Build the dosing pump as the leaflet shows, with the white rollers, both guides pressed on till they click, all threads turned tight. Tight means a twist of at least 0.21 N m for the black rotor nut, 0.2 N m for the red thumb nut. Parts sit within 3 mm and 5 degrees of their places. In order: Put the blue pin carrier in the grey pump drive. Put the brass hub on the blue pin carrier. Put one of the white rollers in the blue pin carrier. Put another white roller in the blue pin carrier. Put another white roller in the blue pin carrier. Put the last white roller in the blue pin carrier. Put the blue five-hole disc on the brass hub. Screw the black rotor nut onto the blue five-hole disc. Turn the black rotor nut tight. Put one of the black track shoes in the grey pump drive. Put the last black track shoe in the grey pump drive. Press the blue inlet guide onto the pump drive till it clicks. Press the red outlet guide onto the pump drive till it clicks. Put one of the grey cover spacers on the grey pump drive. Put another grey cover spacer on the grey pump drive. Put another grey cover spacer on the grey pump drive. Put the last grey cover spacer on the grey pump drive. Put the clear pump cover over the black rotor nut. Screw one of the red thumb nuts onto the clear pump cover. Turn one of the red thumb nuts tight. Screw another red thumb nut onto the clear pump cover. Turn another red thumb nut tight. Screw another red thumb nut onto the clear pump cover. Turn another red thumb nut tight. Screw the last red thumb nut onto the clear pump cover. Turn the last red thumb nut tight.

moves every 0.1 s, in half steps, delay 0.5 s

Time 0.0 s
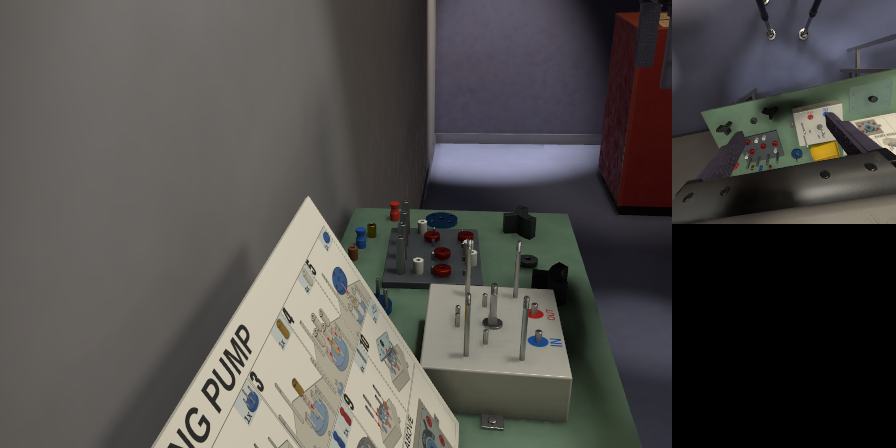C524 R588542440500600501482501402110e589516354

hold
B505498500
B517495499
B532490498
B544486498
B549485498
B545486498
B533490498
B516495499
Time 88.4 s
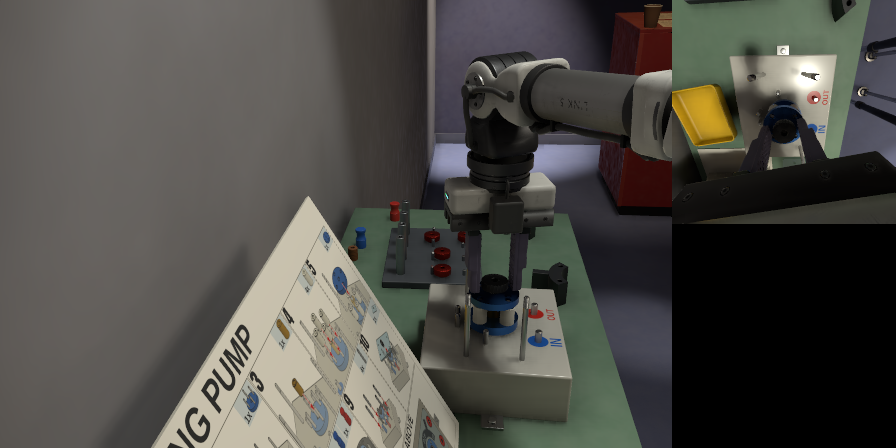C524 R540598420500600500599500513036e580533339

R500500500500386500500
R500500500500388500500e498504501
R502500499498388501500e498502501
R500500500500386500500e498504501
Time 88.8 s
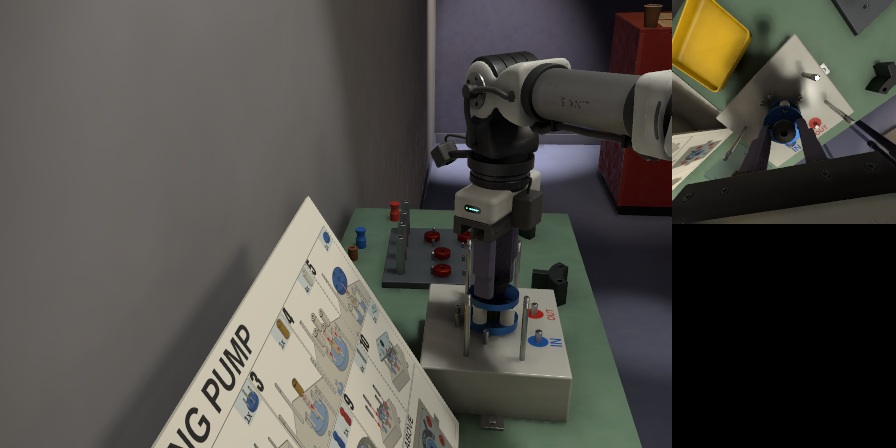C524 R540598420500600500557500582036e580533339

R500500500500386500500e500500500
R500500500500388500500e501496502
R500500500498388501500e498502501
R500500500498386501500
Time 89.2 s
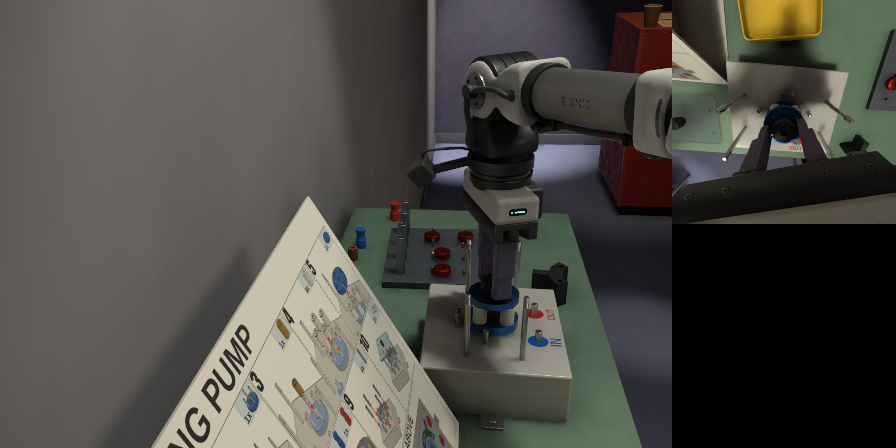C524 R540598420500600500477500597036e580533339

R500500500500394500500e508476506
R500500500500434500500
R500500500500476500500
hold
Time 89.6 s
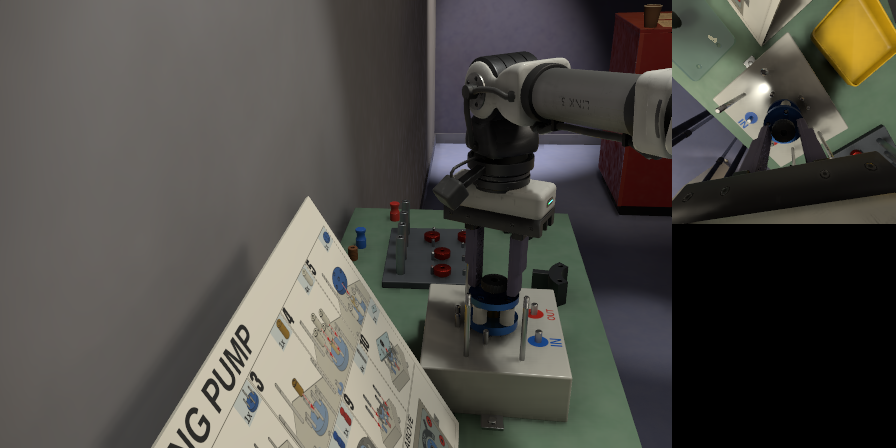C524 R540598420500600500412500548036e580533339

R500500500500500500463
hold
hold
hold
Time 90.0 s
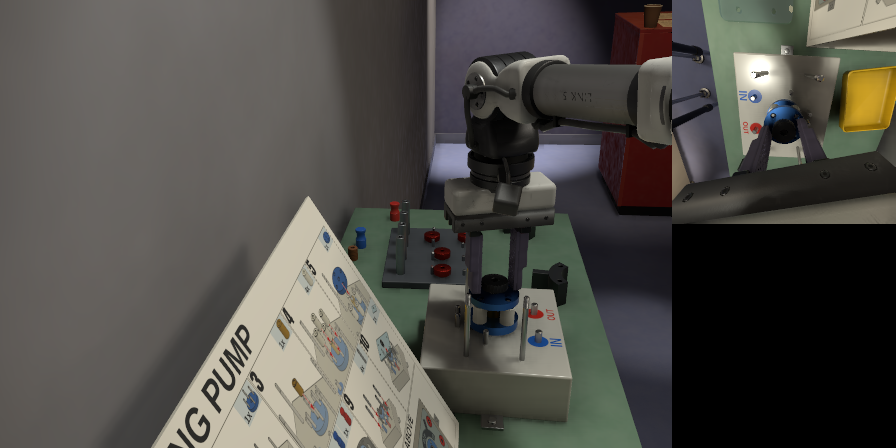C524 R540598420500600500401500489036e581530340

hold
hold
R500500500500546500500
R500500500500594500500
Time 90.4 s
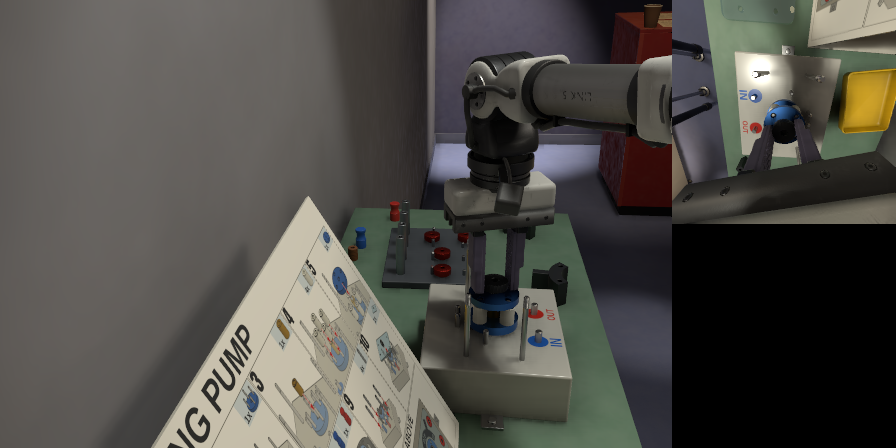C524 R540598420500600500401500489028e581529340

R500500500500612500500e487546489
R500498500500612500500
R498498501502612499500
R498498501502612499500
R498498501500614500500
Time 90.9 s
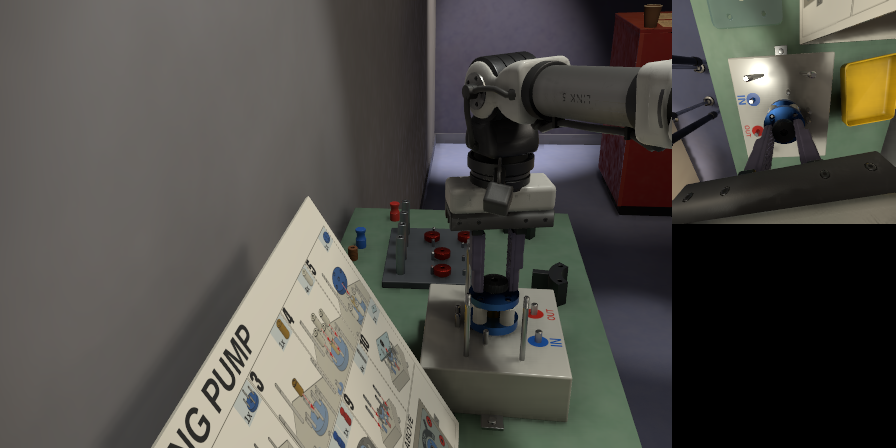C524 R540598420500600500401500512028e580531339

R498498501500614500500e489538499
R498498501500612500500
R498498501500612500500
R498498501500614500500
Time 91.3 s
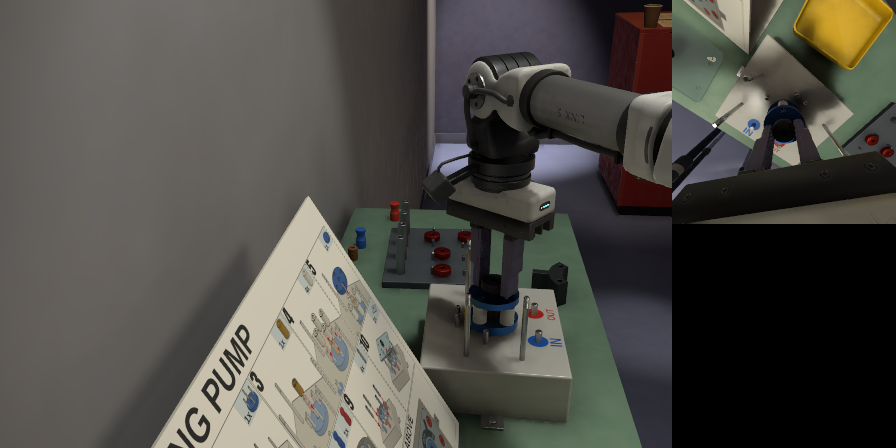C524 R540598420500600500442500581028e578539338

R498498501500614500500
R498498501500612500500
R498498501500612500500e499496502
R498498501500614500500
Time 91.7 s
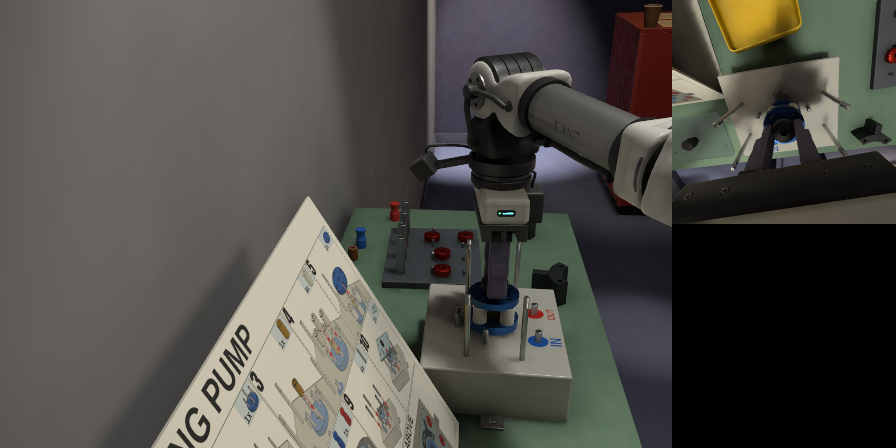C524 R541598420500600500521500598028e576547337

R498498501500614500500
R498498501498614501500e501488502
R498498501498612501500
R498498501500612500500
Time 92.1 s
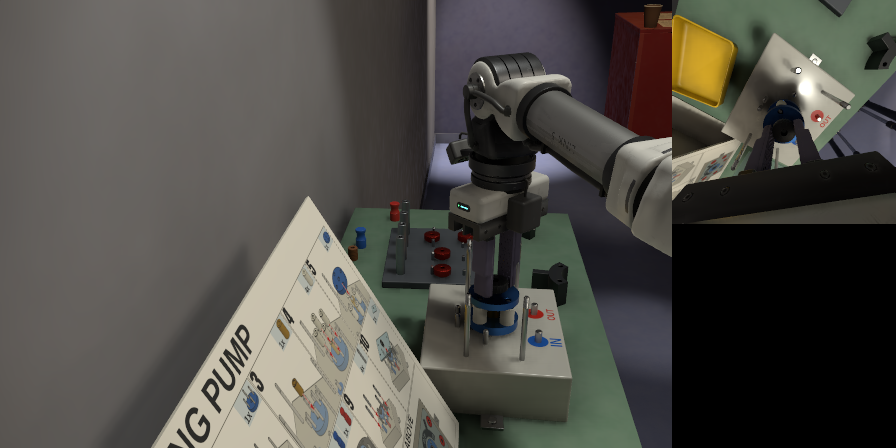C524 R541598420500600500587500550028e575553337

R498498501500614500500e500498500
R498496501500614500500e502480501
R498496501500612500500
R498496501500612500500e497506503
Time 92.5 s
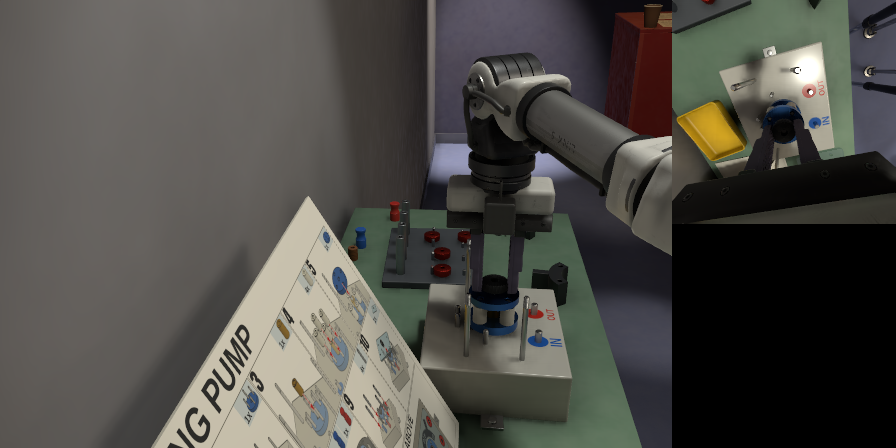C524 R540598420500600500595500469028e575553337

R498496501498614501500e501484502
R498496501498614501500
R498496501498612501500
R498496501498612501500
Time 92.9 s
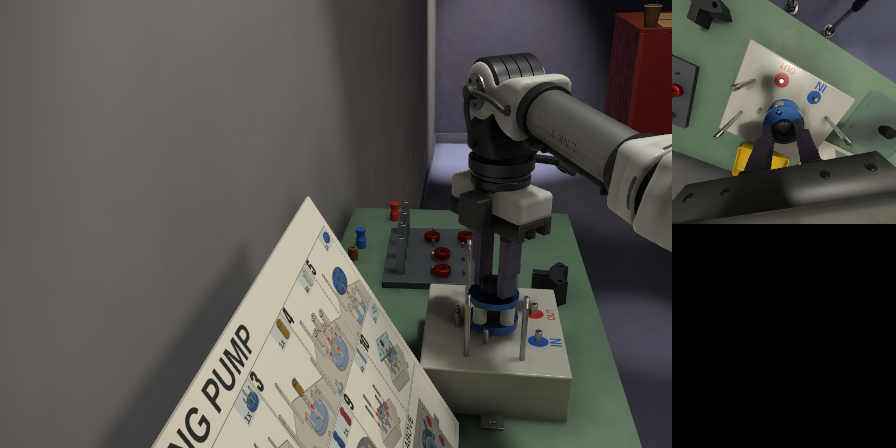C524 R540598420500600500541500409028e575552337

R498496501498606501510
R498496501498568501509
hold
hold
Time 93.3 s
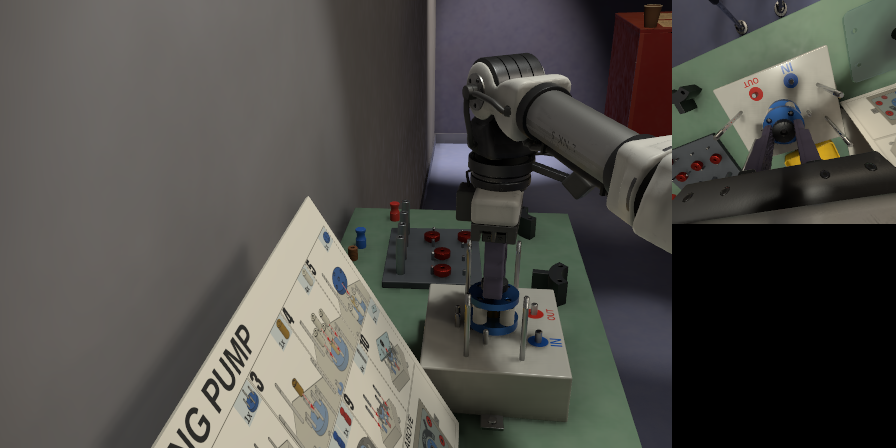C524 R540598420500600500459500409028e575552337

R500500500500500500500
hold
hold
hold
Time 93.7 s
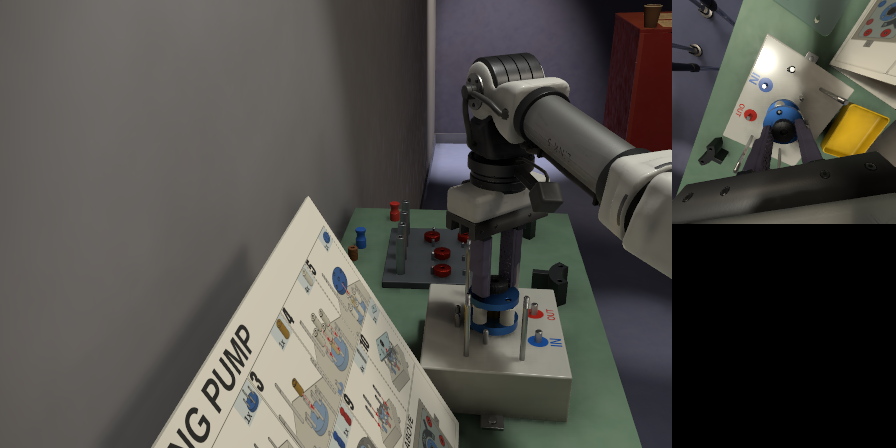C524 R540598420500600500414500448037e574557337

hold
R500500500500454500500
R500500500500408500500
R502500499500388500500
R502500499500386500500
R500500500500386500500
R500500500500388500500
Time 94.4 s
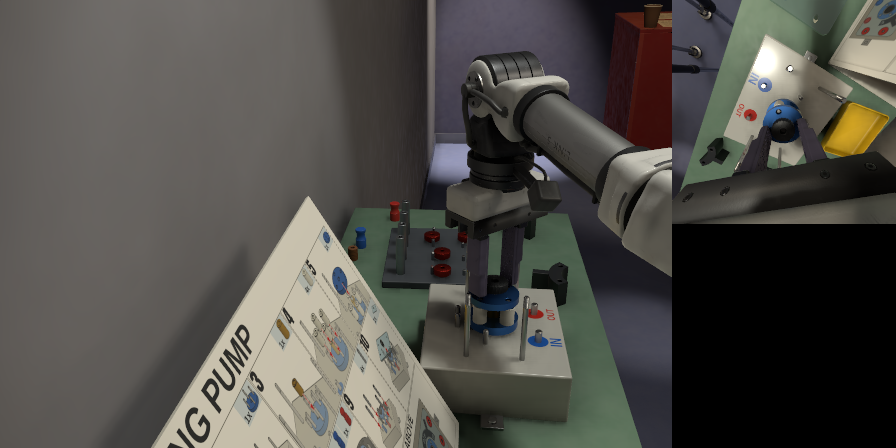C524 R540598420500600500416500446037e574557338

R500500500500388500500
R500500500500388500500
R500500500501386502500
R500500500501386502500
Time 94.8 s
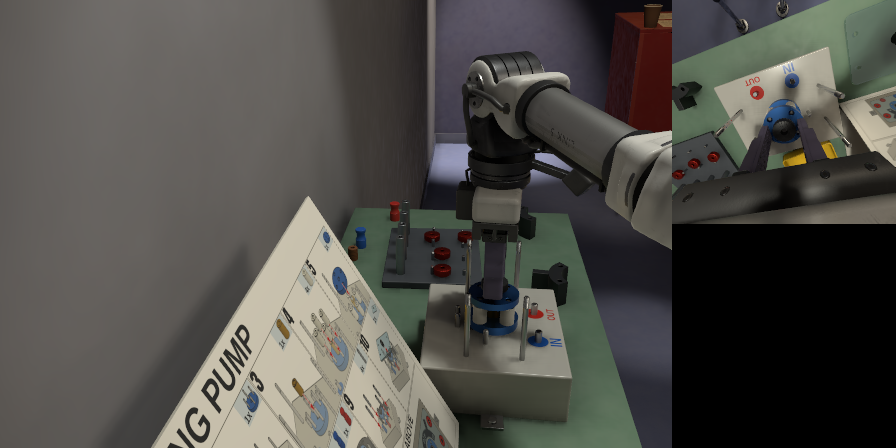C524 R540598420500600500482500402037e575551337

R502500499500388500500e513458503
R500500500502388499500
R500500500500386500500
R500498500500386500500e505482503
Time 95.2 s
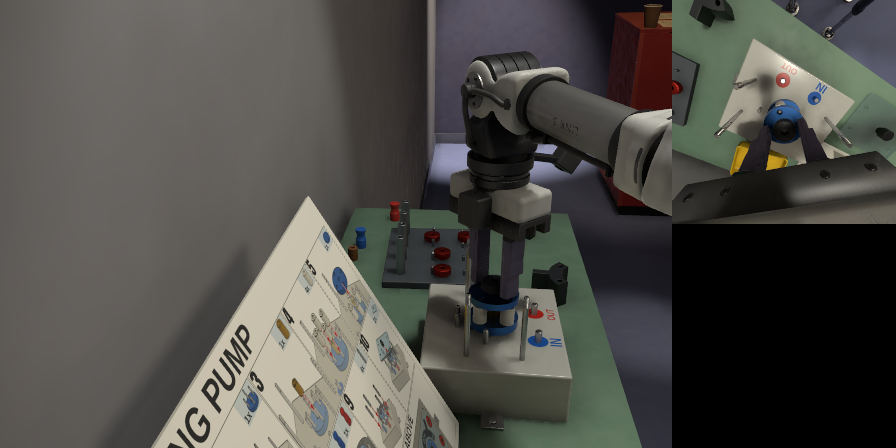C524 R540598420500600499561499421037e576545337

R500498500501388502500e502498499
R500500500501388502500
R500500500500388500500e500500500
R500500500500386500500e500500500
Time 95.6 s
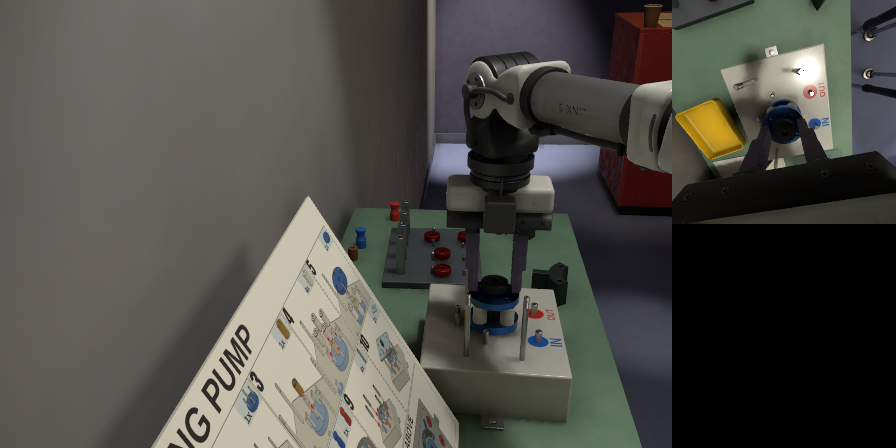C524 R540598420500600500600500492037e579536338

R500502500500386500500e498504501
R500500500500388500500e500500500
R501500502500388500500e501496502
R500500500498386501500e499502498
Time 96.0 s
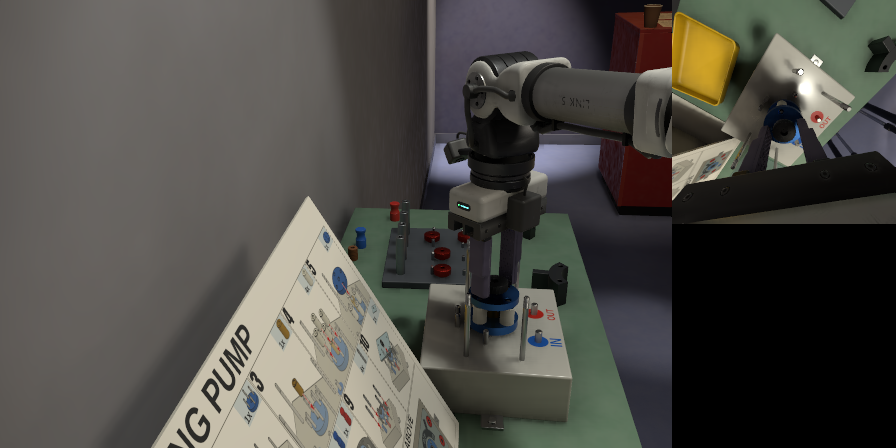C524 R540598420500600500573500569037e580533339

R500500500498386501500
R500500500500388500500e499504498
R500500500501388502500e499506498
R500500500500386500500
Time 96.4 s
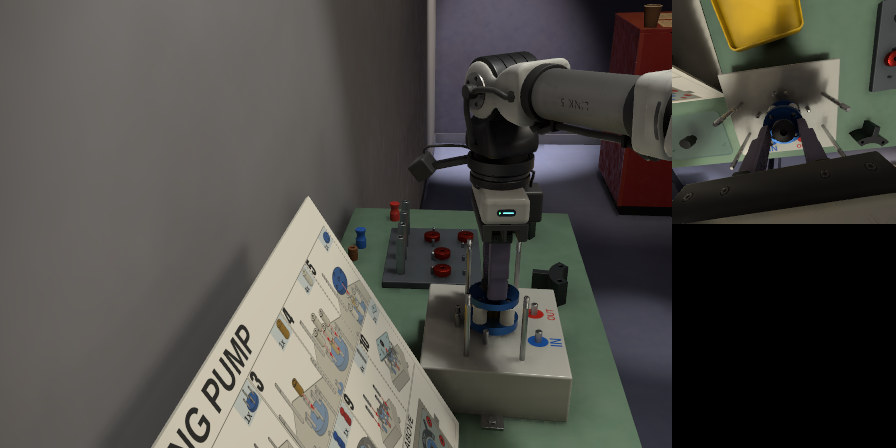C524 R540598420500600500498500600037e580533339

R500500500500386500500e503490503
R500500500500394500500e502498499
R500500500500434500500
R500500500498476501500
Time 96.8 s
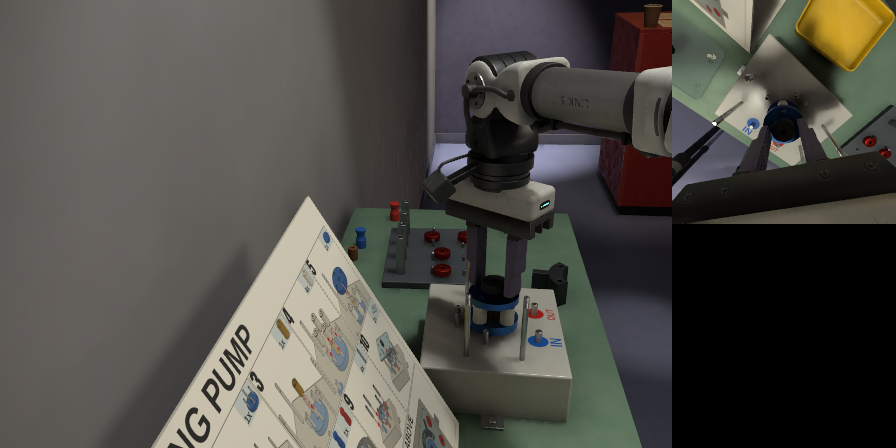C524 R540598420500600500424500565037e580533339

hold
R500500500500500500463
hold
hold
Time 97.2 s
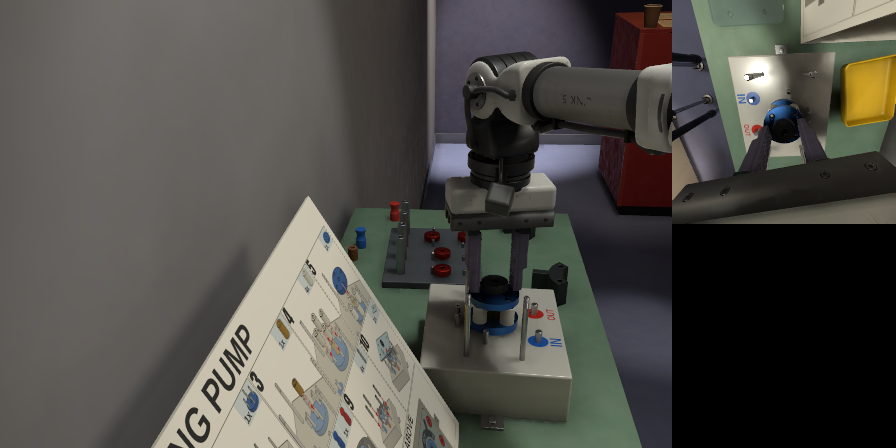C524 R540598420500600500400500493037e580532339

hold
hold
hold
hold
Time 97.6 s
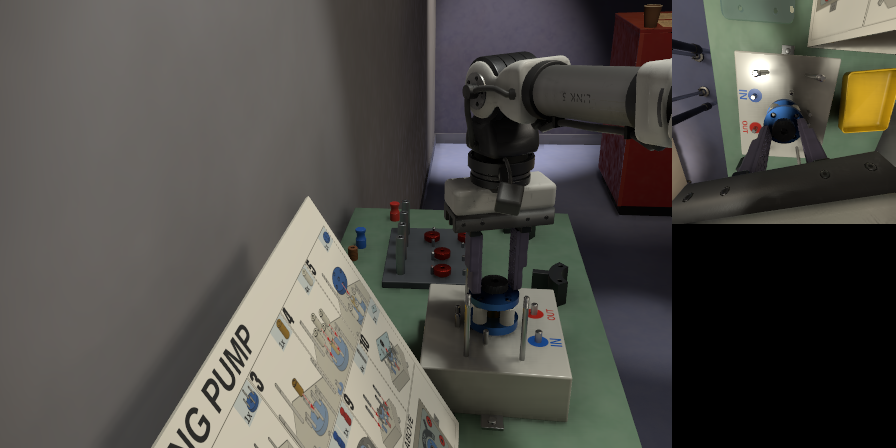C524 R540598420500600500401500489037e580530339

hold
R500500500500546500500
R500500500500594500500e489540491
R500500500500612500500
R500498500500612500500
R498498501500612500500
R498498501500614500500e489540497
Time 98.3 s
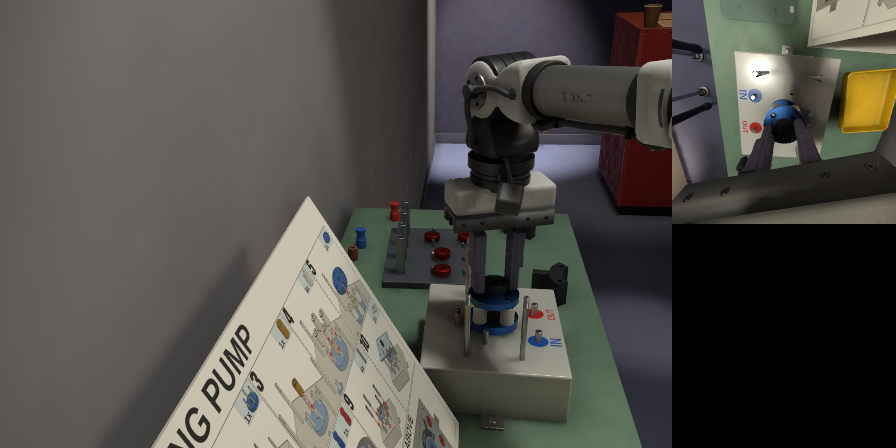C524 R540598420500600500401500489028e580530339

R498498501500614500500
R498498501499612498500
R498498501499612498500
R498498501500614500500
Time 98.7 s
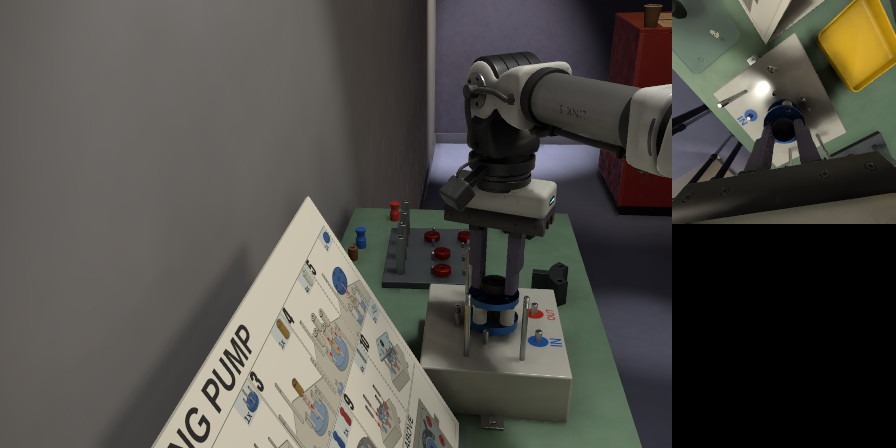C524 R540598420500600500420500559028e578538338

R496498501500614500500e490536501
R496498501500612500500
R496498501500612500500e500496500
R498498501500614500500
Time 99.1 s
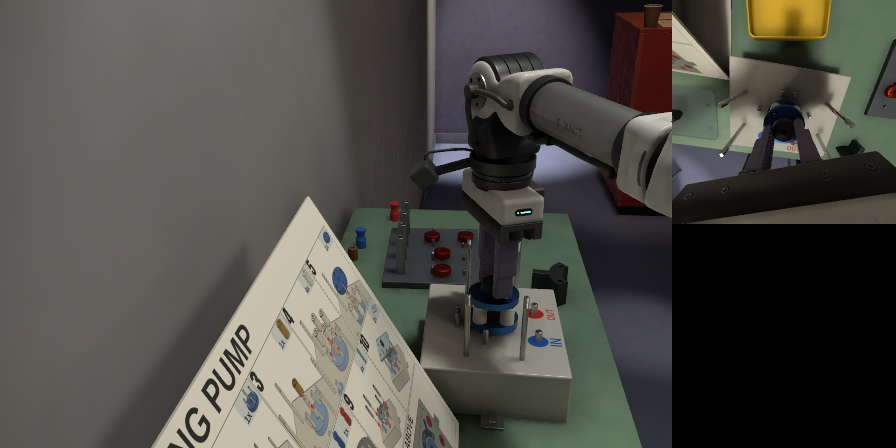C524 R541598420500600500490500600028e576546337

R499498502500614500500
R499498502500614500500e499494502
R499498502500612500500e502480501
R499498502500612500500
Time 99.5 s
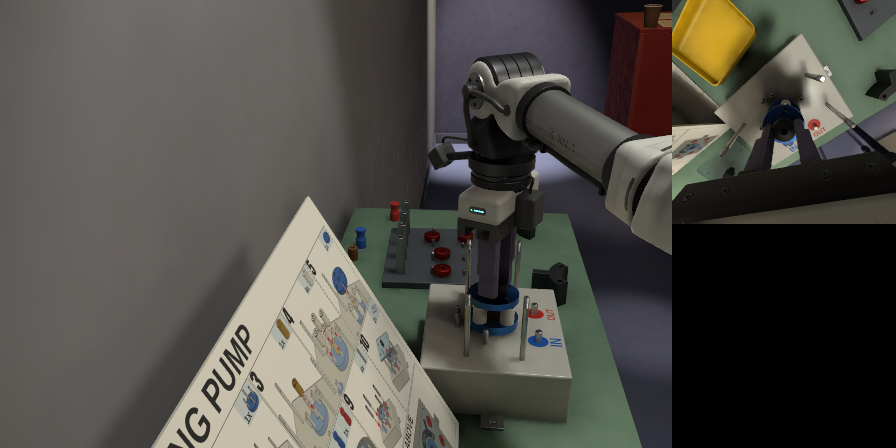C524 R541598420500600500567500574028e575553337

R499498502500614500500
R499498502499614498500e498496501
R499498502499612498500e499488502
R501496502499612498500
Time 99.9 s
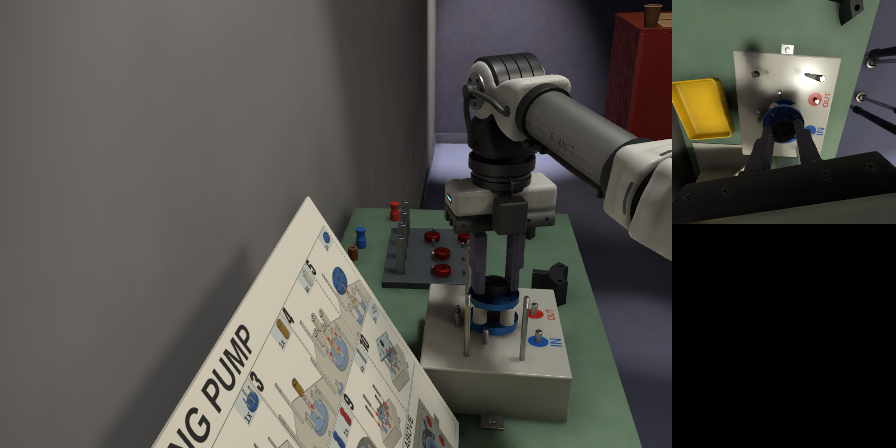C524 R540598420500600500600500499028e575553337

R501496502499614498500e499494502
R501496502499614498500e501484502
R500496500500614500500
R500496500500614500500
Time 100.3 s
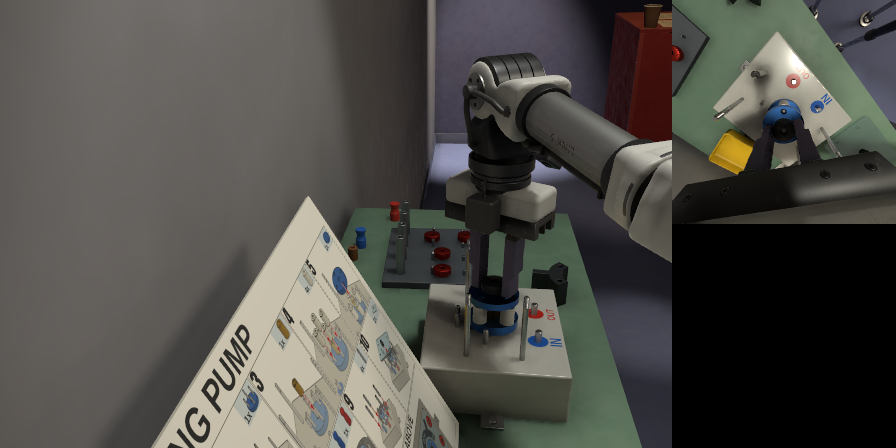C524 R540598420500600500574500433028e575553337

R500496500498612501500
R500496500498604501510
R500496500498566501509
R500496500498526501500
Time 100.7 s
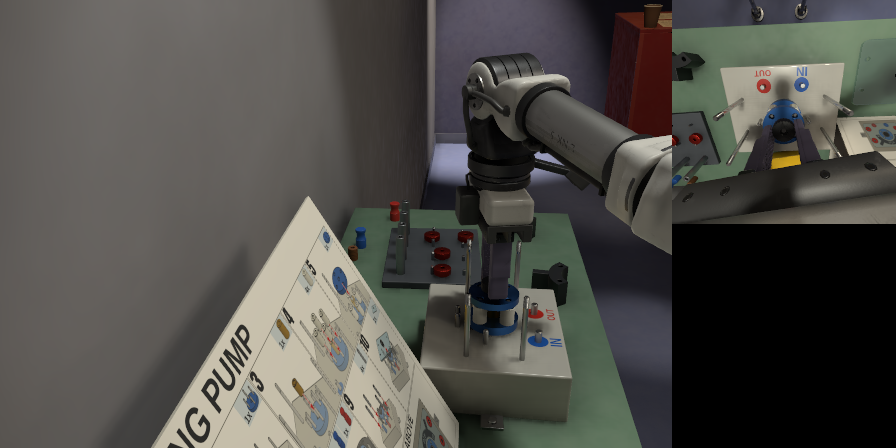C524 R540598420500600500490500401028e575552337

hold
R500500500500500500500
hold
hold
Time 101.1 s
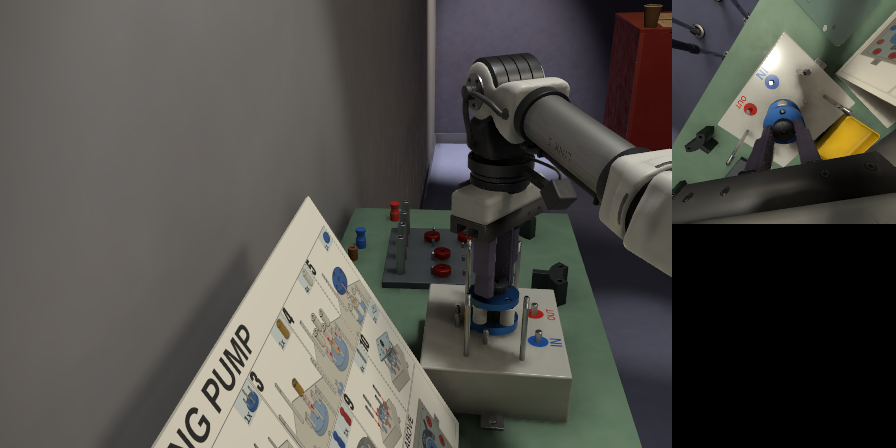C524 R540598420500600500421500439028e574557337

hold
hold
hold
R500500500500454500500
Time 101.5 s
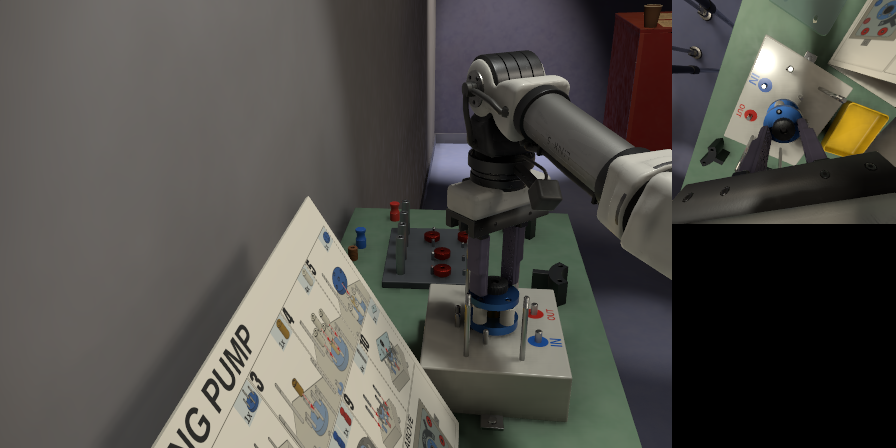C524 R540598420500600500414500449037e573557338

R500500500500408500500
R500500500500388500500
R500500500500386500500
R500500500500386500500
R500500500500388500500
R500500500500388500500
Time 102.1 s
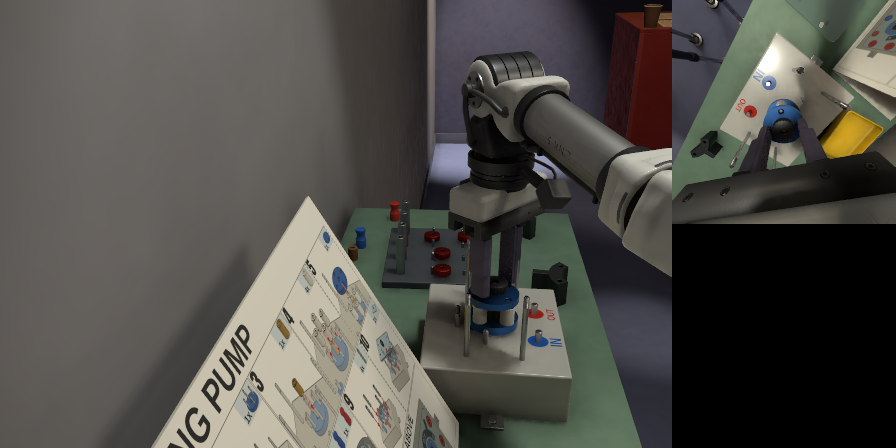C524 R540598420500600500428500431037e574557337

R500500500500386500500
R500500500501386502500
R500500500501388502500
R502500499500388500500
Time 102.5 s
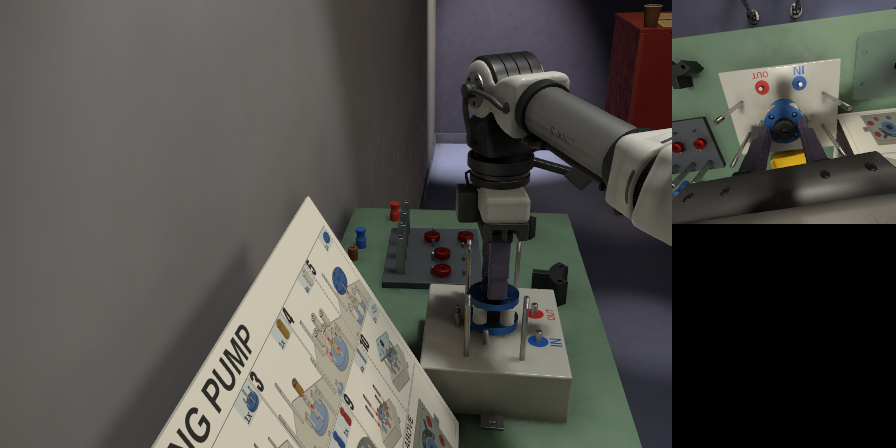C524 R540598420500600499503499400037e575551337

R500500500500388500500
R500500500500386500500e514456505
R500500500501386502500
R500498500501388502500e506486500
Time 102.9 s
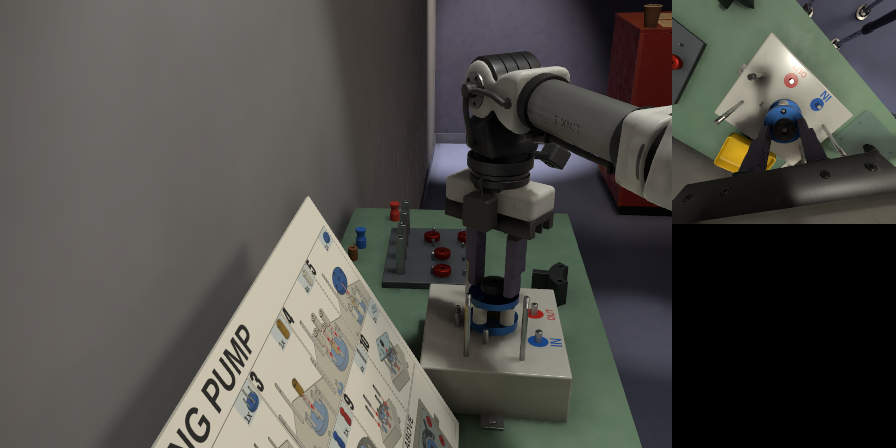C524 R540598420500600499576500435037e577544337

R500498500500388500500e501500498
R500500500500386500500e498506499
R500500500501386502500e501502498
R501500502501388502500e502496499
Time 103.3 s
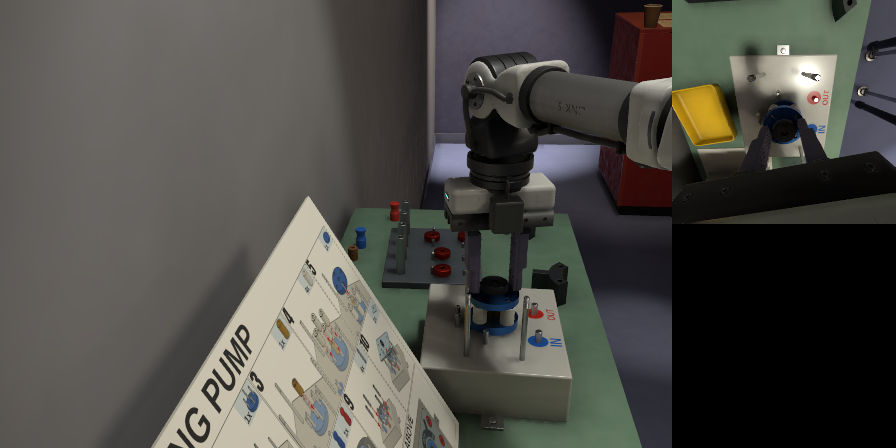C524 R540598420500600499599500514037e579536338

R500500500500388500500e499504498
R500500500500388500500
R500500500500386500500e499506498
R502500499500386500500e500502500
